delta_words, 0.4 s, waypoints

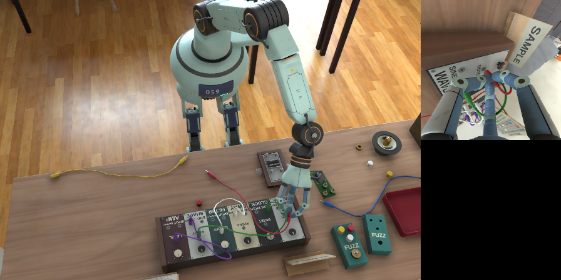R 251 1103 542, -17 71 -69, -14 -71 -69, 4, tips 0 -7 143, 11 4 145, -11 4 145. Base. Camera 1199, 1 80 60, 100 -1 0

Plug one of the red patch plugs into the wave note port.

R right 1 down 6 near 1 close 4t500505497i486494492m514494492 B500500500
